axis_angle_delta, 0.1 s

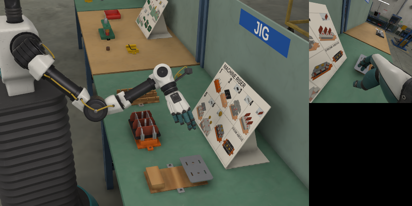R 542 -536 142, 29 -14 -95, -15 -98 9, 45, tips 14 17 127, 24 80 128, 6 74 128, -10 38 81, -20 36 67. Base. Camera -127 -1619 960, 37 78 -50, 90 -43 1

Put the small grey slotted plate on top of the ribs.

position: 0.0 0.0 0.0; gripper: 9.6; thumb: 0.1 -2.9 -0.4; index: -0.3 2.5 -0.4; middle: -0.2 2.8 -0.2; ring: -0.4 6.5 4.2; little: -0.8 6.0 3.9
base: 0.0 0.0 0.0
